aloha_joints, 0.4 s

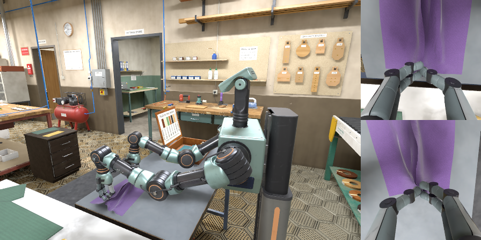R joints 51 -18 65 -5 -111 23, 636 -52 856, 7 14 -99, 98 -20 4, 0, tips 0 -8 144, 12 5 145, -12 5 145. L joints 57 -8 55 -1 -110 -4, 665 147 850, 3 -7 -100, -98 18 -4, 0, tips 0 6 143, 12 -3 145, -12 -5 145. Torso joints 594. Base. Camera 79 882 1458, 26 -93 -24, -96 -27 0
[0.996, -0.143, 0.956, -0.018, -1.918, -0.067, 0.00, 0.000, 0.006, 0.143, 0.012, -0.003, 0.145, -0.012, -0.005, 0.145, 0.886, -0.321, 1.133, -0.086, -1.938, 0.399, 0.00, 0.000, -0.008, 0.144, 0.012, 0.005, 0.145, -0.012, 0.005, 0.145, 0.594, 0.000, 0.000, 0.000]

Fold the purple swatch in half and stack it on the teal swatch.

[0.991, -0.151, 0.949, -0.044, -1.911, -0.075, 0.36, 0.000, 0.032, 0.145, 0.012, -0.031, 0.146, -0.012, -0.030, 0.146, 0.886, -0.321, 1.133, -0.086, -1.938, 0.399, 0.00, 0.000, 0.000, 0.140, 0.012, -0.001, 0.142, -0.012, -0.002, 0.142, 0.594, 0.000, 0.000, 0.000]
